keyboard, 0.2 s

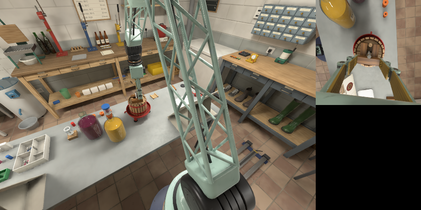R -146 572 729, 0 100 0, -25 0 97, 87. Camera 1588, 0 70 72, 100 0 0

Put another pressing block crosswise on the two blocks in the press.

> f4 x15
